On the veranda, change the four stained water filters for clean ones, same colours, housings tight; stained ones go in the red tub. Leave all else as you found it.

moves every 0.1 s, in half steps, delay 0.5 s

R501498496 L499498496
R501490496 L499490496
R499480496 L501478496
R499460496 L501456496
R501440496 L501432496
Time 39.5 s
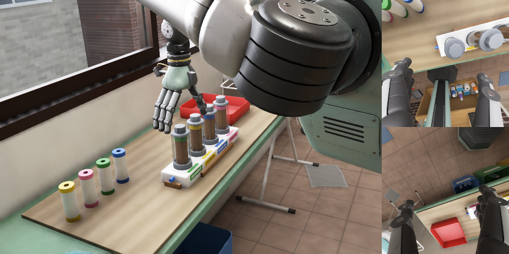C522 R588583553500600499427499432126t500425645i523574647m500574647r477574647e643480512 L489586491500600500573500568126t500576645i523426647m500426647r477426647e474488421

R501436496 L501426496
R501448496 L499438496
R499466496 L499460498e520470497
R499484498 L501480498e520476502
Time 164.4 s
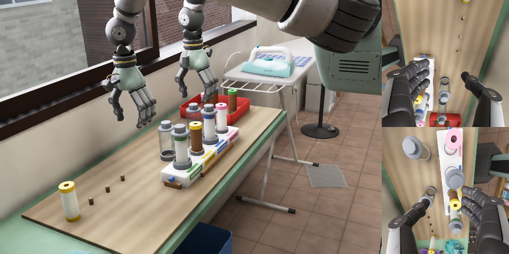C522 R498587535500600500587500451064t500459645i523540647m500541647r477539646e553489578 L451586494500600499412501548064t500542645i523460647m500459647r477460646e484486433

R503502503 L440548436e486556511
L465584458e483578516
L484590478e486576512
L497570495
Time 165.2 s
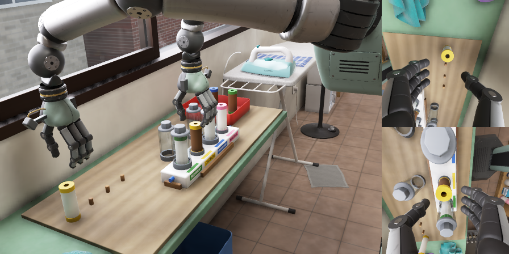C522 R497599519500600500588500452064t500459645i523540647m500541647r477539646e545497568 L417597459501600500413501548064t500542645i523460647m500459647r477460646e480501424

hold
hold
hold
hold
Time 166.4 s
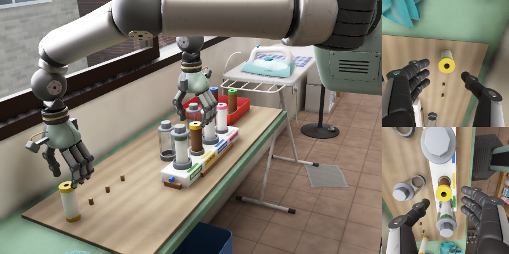C522 R497599519500600500588500452064t500459645i523540647m500541647r477539646e546497568 L417608459500600500412500548064t500542645i523460647m500459647r477460646e479508425

R501532504t500512500i500489500m500489500r500488500 L498532501t500488500i500511500m500511500r500512500
R504520501t500512500i500488500m500488500r500488500 L502520501t500488500i500512500m500512500r500512500
R504508501t500512500i500488500m500488500r500488500 L506508500t500488500i500512500m500512500r500512500
Rt500511500i500490500m500489500r500490500 Lt500488500i500506500m500512500r500510500
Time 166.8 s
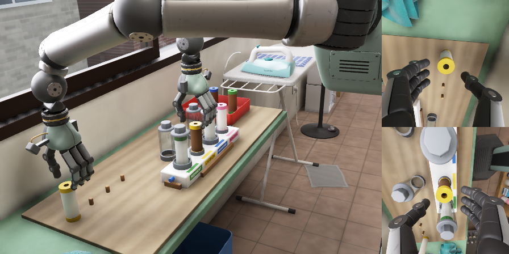C522 R497601520500600500588500452061t500460645i523538647m500539647r477538647e545498568 L416610459500600500412500548062t500540645i523462647m500461647r477462646e479509426

R502500501t500506498i500498499m500497499r500498499 L504498499t500495500i500506500m500506500r500505500
Rt500515493i500495497m500493496r500496497 Lt500494498i500505498m500504498r500502499
Rt500522489i500491495m500488495r500493496 Lt500481492i500512496m500511496r500508497
Rt500520491i500490496 Lt500470484i500518493m500518493r500514494
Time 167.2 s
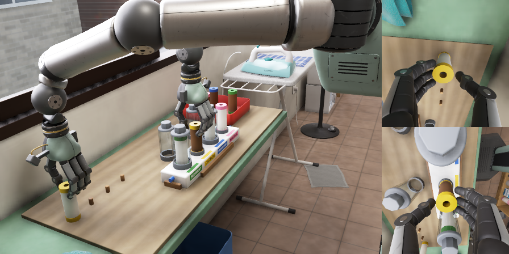C522 R496607520500600500588499452036t500472645i523525647m500526647r477525647e544503568 L415616459500600500412501548037t500528645i523475647m500474647r477475647e478515429

Rt500521492i500486496m500482495r500492498 Lt500467482i500520492m500521492r500515494
Rt500519492i500485496 Lt500468483i500522492m500523492r500511496
Li500524491m500524491r500505498
R504490501t500519492r500499500 L504488501r500502500
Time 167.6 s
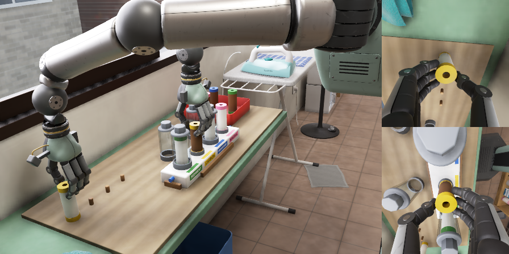C522 R496608520500600500588500452028t500479644i523521646m500525646r477518645e544503568 L415616459500600500412500548027t500523645i523479647m500478647r477482646e478516429

R504478501 L504476501t500471484
R502462501t500521491i500484495m500480494r500499500 L504456501
R502448501t500524489i500482494m500479493r500497499 L504440501t500472486
R504428499t500527487i500480493m500477493r500496499e509452498 L504416501
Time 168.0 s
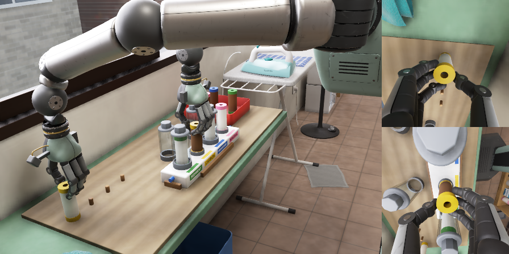C522 R496608520500600500588499452027t500480643i523522646m500525646r477509642e544503568 L415617459501600500412501548023t500518643i523478647m500477647r477498640e478516429

R504400501t500528485i500479492m500476491r500496498 L506392500
R507386506t500529485i500478492m500474491r500496498e523422494 L506376500t500473487i500524491m500524491r500499501
R510384516i500477492r500497499e534414498 L508374500
R517398541e543428517 L523380515500500500500
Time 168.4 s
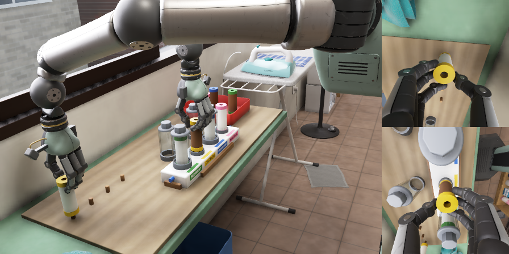C522 R496603520500600500588499452027t500480643i523521646m500525647r477508642e545501568 L415611459500600500412501548023t500518643i523478647m500477647r477498640e478513428

R528426579e557438540 L547396537e521428500
R539460608e562456556 L575430558t500474488i500523491r500499500e523434494
R542484619e562480566 L593464572t500475488m500523491e517454493
R541496621e559496568 L600488578e513470500
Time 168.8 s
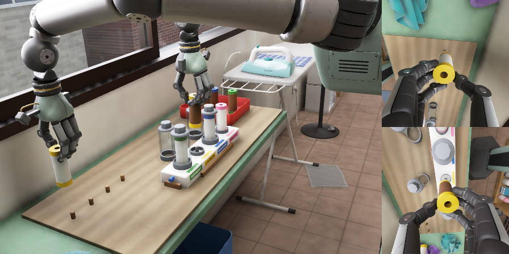C522 R496582521500600500588500452026t500481643i523522646m500525647r477504640e549488569 L415587459500600500412500548023t500518643i523478647m500477647r477498641e480501425

R541500621e560502564 L600498578e508482509
R541500621e562504558 L602500578e505486518
R542500619502500501500e562504552 L602498578e508478529
R542498619e560506545 L602498577e507480540
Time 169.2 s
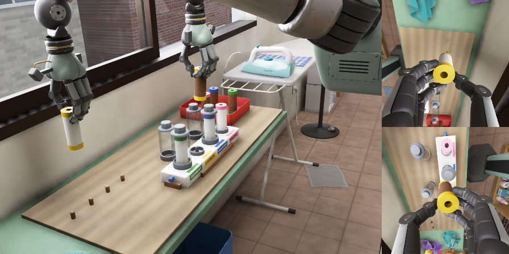C522 R502568539500600500587500452026t500482643i523522647m500526647r477503640e561473577 L427568468499600500412500548023t500518643i523478647m500477647r477497641e484485423

R543498621 L602498577e503490545
R543502621t500527486i500476490m500473490 L603498581e502494555
R542510619e545524537 L601498580
R536532605e532534533 L600500578
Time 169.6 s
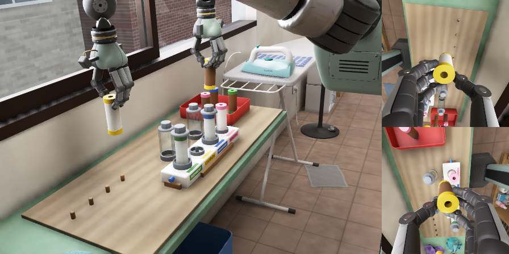C522 R511568566500600499587499452026t500482643i523522647m500526647r477503640e576473592 L448568485500600500412500548023t500518643i523478647m500477647r477497641e487480423

R529568584e515542527 L600502576e520482573
R519594556e498562529 L594518570e519488577
R512610524e486578527 L582544562
R503606505e480574519 L560578545
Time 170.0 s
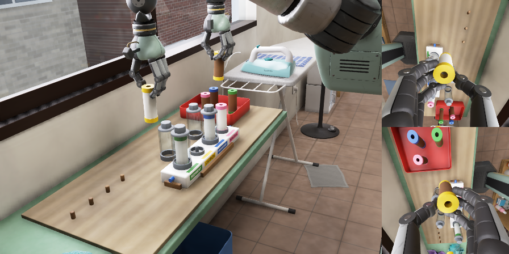C522 R520569592500600499588500452026t500482643i523522647m500525647r477503640e590474601 L470568503500600500412500548023t500518643i523478647m500477647r477497641e488476431

R499584498e483566514 L529604521e480572546
R499552496e489552509 L510604503
R500522494 L502584494
R504504495 L502552494i500524491m500524491
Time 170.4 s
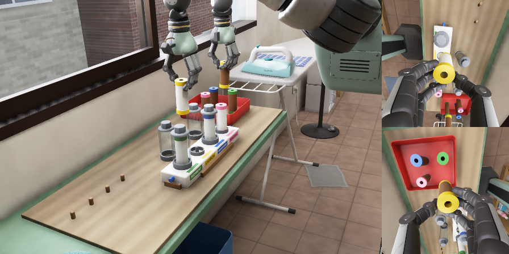C522 R526585608500600499588499452026t500482643i523522647m500525647r477503640e596484609 L491571519499600499412500548023t500518643i523478647m500477647r477497641e492473447

L504526495
hold
hold
hold
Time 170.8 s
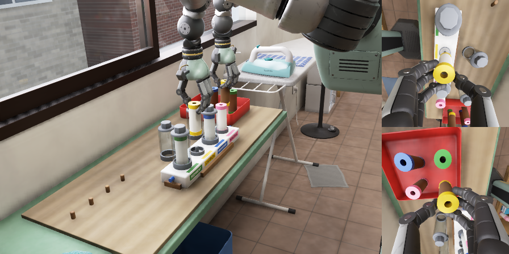C522 R525602609500600500588499452026t500482643i523522647m500525647r477503640e593498612 L497592524500600499412501548023t500518643i523478647m500477647r477497641e489486457

L499498498
Rt500527487
hold
R501496496
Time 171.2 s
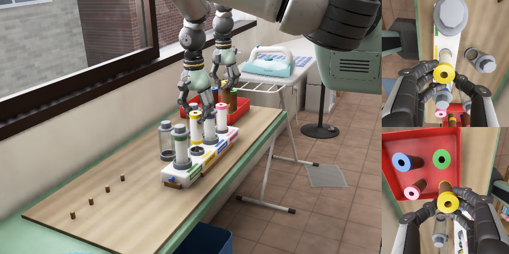C522 R526602609500600500588500452026t500482643i523522647m500525647r477503640e594499613 L498598524500600500412500548023t500519643i523478647m500477647r477497641e488491459

R500496494 L500500494
R498496493
hold
hold
Lt500476489i500524490m500524490
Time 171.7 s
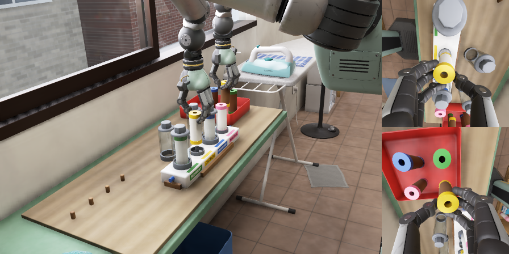C522 R526602609500600500588500452026t500482643i523522647m500525647r477503640e594499613 L497598524500600500412500548023t500519643i523478647m500477647r477497641e488491459

hold
R502504499 L502500501496500499500
R501512496 L503504503492500498500
R501528498 L504510501
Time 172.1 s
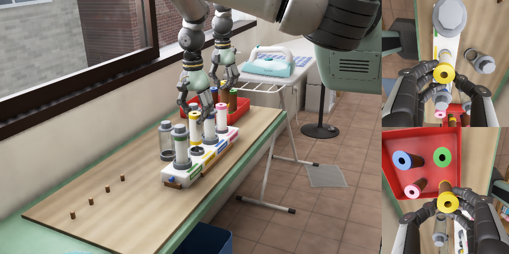C522 R525602608500600500588500452026t500481643i523522647m500525647r477503640e593499612 L497598523500600500412500548023t500519643i523478647m500477647r477497641e487491458

R501542498 L501514498
R502546499 L501518496
R501542496 L501520496
R501532496 L501520496
R501520496 L501522496
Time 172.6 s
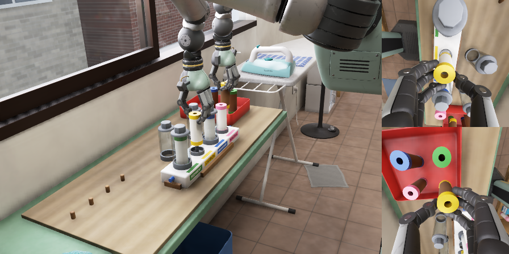C522 R525604608500600500588500452026t500481643i523522647m500525647r477503640e593500612 L498599524501600496412503548023t500519644i523479647m500478647r477497641e488491461

R501510498 L501524496
Rt500526488i500476490m500473490 L501522498
L501514498500500500500
hold
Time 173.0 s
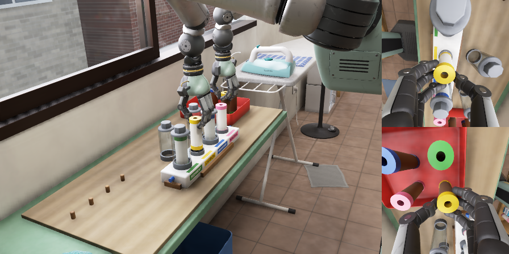C522 R525614608500600500588500452026t500481643i523522647m500525647r477503640e591505613 L497603524501600496412503548023t500519644i523479647m500478647r477497641e488494462

Lt500474488i500524490m500525490r500501499
hold
hold
hold
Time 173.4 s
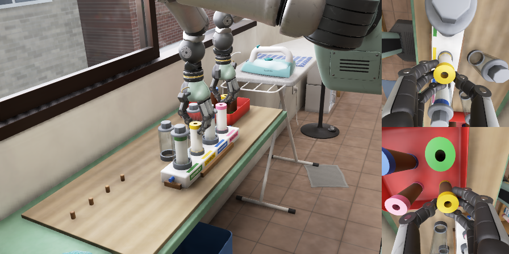C522 R525617608500600500588500452026t500481643i523521646m500525647r477503640e590507612 L497607524501600496412503548023t500519644i523479647m500478647r477497641e488497463

Rt500517494i500485495m500483495 L501504496t500484494i500515495m500515495
R501498496500502500500t500503499i500497499m500497499 L501502496t500497499i500503499m500503499
R501498496500504500500t500499500i500501500m500501500r500501500 Lt500501500i500499500m500499500r500499500
L503500497
R501498498500502500500t500500499i500501500m500501500r500502500 L503498497t500501500r500498500
R501498498500504500500 L501496496t500501500i500500499m500499500
R503496497t500497500i500504500m500504500r500504501 L501494498t500504500i500497500m500497500r500495501
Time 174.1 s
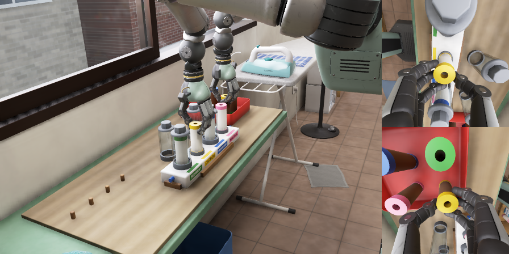C522 R525617608500600500588500452027t500481644i523521646m500525647r477503640e590507612 L497607524501600496412503548024t500519644i523479647m500478647r477498640e488497464

R503492497t500491501i500508500m500508500r500515504 L501488498500498500500t500509501i500493500m500492500r500485504
R501478496502496501500t500485501i500511500m500510500r500524505 L501474496500492500500t500513501i500489500m500491500r500477505
R499460496502484501500t500485501i500511500m500510500r500526505 L501458498502482501500t500514501i500489500m500490500r500475505
R491430487500462500500t500486501i500511500m500510500r500523503e495454490 L494432500501460502500t500513500i500489499m500490499r500478502
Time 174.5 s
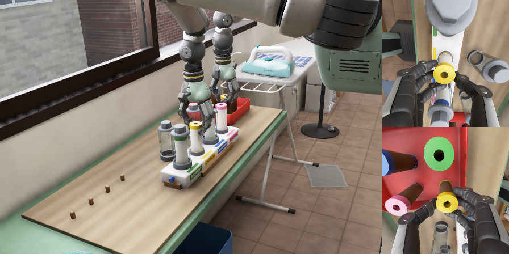C522 R525617608500600500587500450031t500478644i523523647m500527647r477504640e590507613 L497607524501600496412503548028t500521644i523476647m500475647r477497640e488497464

R481410473500438500500t500488500i500511499m500511499r500518501 L482410503501436502500t500513500i500490500m500489500r500483501
R459428448500416500500t500488500i500511500m500512500r500515500 L462426509501414502500t500513500i500489500m500488500r500485500e504476493
R441462424501400498500t500490500i500509500m500510500r500512500 L442456518501398502500t500512500i500490500m500489500r500487500e508488509
R429486416502392499500m500505500e420496455 L430484525501392502500t500508500m500493500e508502523
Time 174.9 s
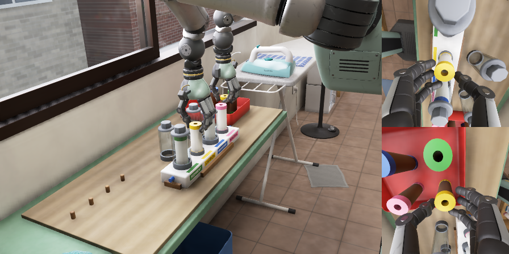C522 R525615608500600500586500450044t500471644i523530647m500534647r477516644e591506613 L497604524501600496411503546041t500528645i523470647m500469647r477484644e488496463

R426498413500392500500t500496500m500501500e421504451 L427500526501392502500m500498500e503520526
R427502409500390500500m500499500e416494439 L434520526501390502500i500499500e502538530
R432502413499394502500m500498500e421490430 L444540521501394502500e501542532
R446506428499412502500 L466556511503420503500e499546525
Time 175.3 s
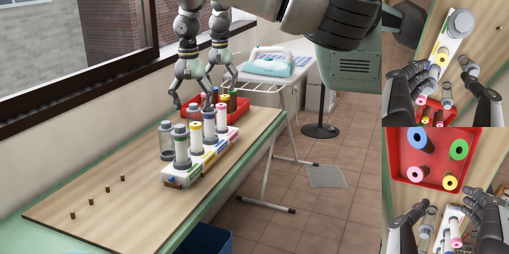C522 R521599603500600500600500491072t500457645i523543646m500546647r477541647e588495609 L493589526501600498400501502069t500543645i523457647m500457647r477460646e488489459

R465514450500436500500e454512459 L486560504503448503500e495548515
R483514474500464500500e474522482 L498542499502472501500
R495508494499486502500e492522500 L500518500
hold
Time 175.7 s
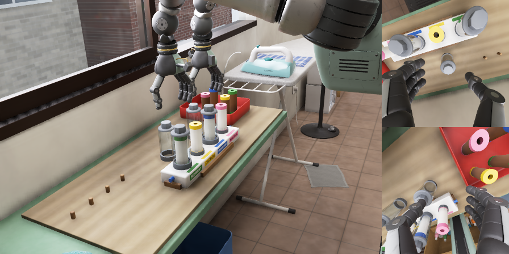C522 R505598585501600500575499566083t500450645i523549647m500551647r477549647e571493598 L478589532501600498430499429082t500550645i523451647m500451647r477452646e489493463

R504500499
hold
hold
R503518497t500501500i500498500m500499500r500498500 L501518496t500498500i500502500r500502500
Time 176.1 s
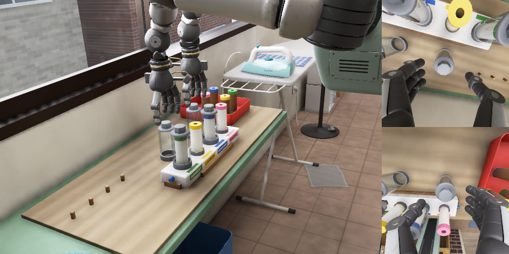C522 R496601573501600500534500594082t500450645i523549647m500549647r477549647e561494590 L472600534501600500467500405082t500550645i523451647m500451647r477451646e488501466

R503540497t500505500i500495500m500495500r500495500 L503540497t500494500i500505500m500504499r500506500
R503546497t500508500i500492500m500492500r500491500 L502546499t500491500i500508500m500508499r500509500
R502540499t500511500i500490500m500490500r500489500 L501540498t500489500i500510500m500510500r500511500
R502524499i500489500m500489500r500489500 L502524499i500511500m500511500r500511500
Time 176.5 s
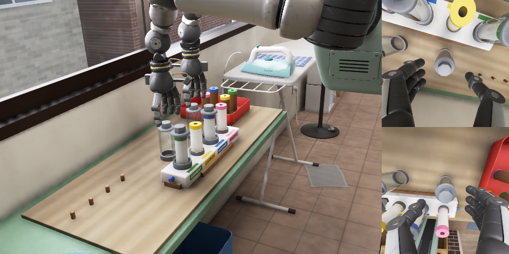C522 R496601573500600500532500595082t500450645i523549647m500549647r477549647e561495590 L473601534500600500468500405082t500550645i523451647m500451647r477451646e488502466

R503512497t500507500i500488500m500488500r500489500 L503512497t500493500i500512500m500511500r500512500
Rt500507500i500488500m500488500r500488500 Lt500493500i500512500m500512500r500512500
Rt500509500i500495500m500497500r500495500 L503500497t500491500i500506500m500499500r500505500
Ri500495500m500503500r500495500 Li500505500r500504500
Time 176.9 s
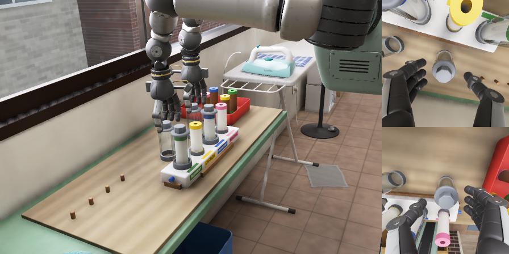C522 R496608573500600500532500595074t500453645i523544647m500545647r477544647e560499590 L472608534501600500468500405074t500546645i523455647m500454646r477456646e488506467

Rt500506499i500497499m500495499r500497499 Lt500494499i500503499m500505499
Rt500518495i500490497m500483496r500490497 Lt500483495i500510498m500518497r500510498
Rt500530489i500483495m500475494r500484495 Lt500470489i500517495m500525494r500518495
R502496499t500534486i500481494m500473492r500484495 L502496499t500466486i500518495m500526494r500519494
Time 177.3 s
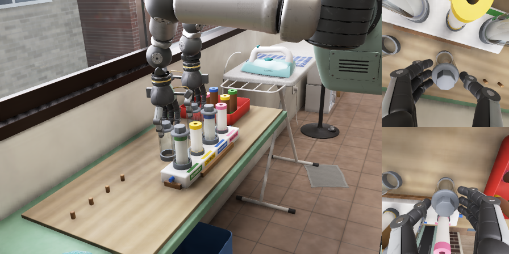C522 R496612573500600500532500595053t500462645i523531647m500533647r477531647e559502590 L472611534500600500467500405053t500537645i523469647m500467647r477470646e488508468

R502482499t500535485i500480494m500471492r500484495 L501482498t500464485i500519494m500528493r500520494
R502464499r500485496 L501464498t500465485r500519494
R501434496t500534486 L503434497
R501406496 L503406497e507444496
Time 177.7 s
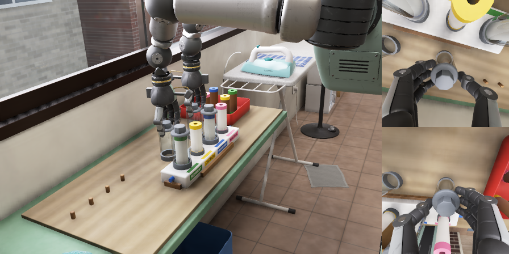C522 R496612573500600500532500595049t500467645i523527646m500534647r477525646e559502590 L473611534500600500467500405050t500533645i523473646m500465647r477473646e488508468

R503386497 L503386497500498500500e512432495
R509380497500498500500 L508380494500496500500e519420493
R530392484501484498500 L530392482500484500500e520416481
R555410470501470498500 L555410469500470500500e515424465
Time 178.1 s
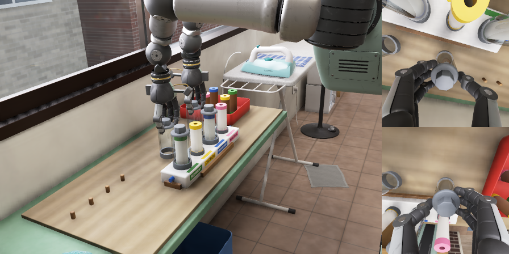C522 R496609573500600500532500595047t500469644i523526646m500533647r477523645e560499591 L472608534500600500467500405048t500532645i523475646m500466647r477476646e488506467

R580444457500456500500 L581446453498456499500e507442454
R593478448500448500500 L593480446498448499500e497472455
R582498456500454500500 L583498454500454500500e490496464
R557500469500466500500 L560500468500466500500e490504476
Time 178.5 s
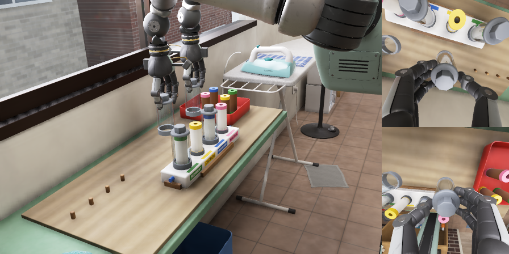C522 R496586573499600500532500595047t500469644i523526646m500533647r477523645e565486591 L473585534500600500469500405048t500532644i523475646m500466647r477476646e490491464

R532500483501482498500 L531500480501482498500e497500489
R513500491501494498500 L513500491499492498500e502494499
Le505492504
L502498499500500500500
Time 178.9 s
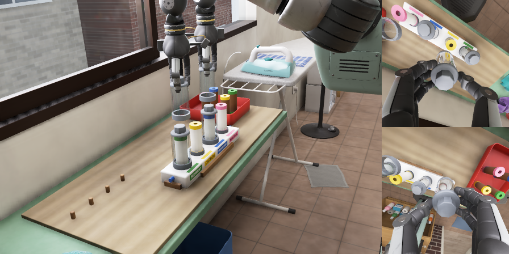C522 R512574564500600500502500600047t500469644i523526646m500533647r477523646e576476594 L489573525500600500498500400048t500532644i523475646m500466647r477476646e491478454

hold
hold
R504504499 L502508501
R504514499502500501500 L501520502
